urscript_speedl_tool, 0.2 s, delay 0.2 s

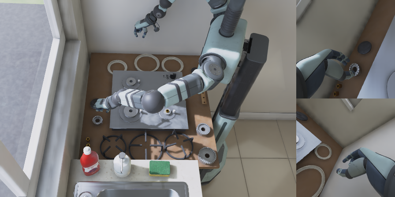R 29 1198 1290, 1 100 -1, -99 1 13, 13, tips 13 21 105, 13 58 105, 5 36 62, -8 34 55. L -151 1326 857, -1 100 2, 94 1 -33, 28, tips 13 -19 105, 20 -60 106, 5 -60 105, -8 -34 55. Base. Camera 1429, 5 81 58, 100 -6 0

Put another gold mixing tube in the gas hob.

speedl(in_tool([0.000, 0.000, 0.000, 0.00, 0.00, 0.00]), a=5) # right
rq_move(213) # right
set_thumb([0.000, 0.000, 0.000]) # right
set_index([0.000, 0.000, 0.000]) # right
set_middle([0.000, 0.000, 0.000]) # right
set_ring([0.000, 0.000, 0.000]) # right
speedl(in_tool([-0.248, -0.116, 0.030, -0.01, -0.05, -1.39]), a=5) # left
rq_move(167) # left
set_thumb([0.000, 0.000, 0.000]) # left
set_index([0.000, 0.000, 0.000]) # left
set_middle([0.000, 0.000, 0.000]) # left
set_ring([0.000, 0.000, 0.000]) # left
set_base([0.000, 0.000, 0.00])
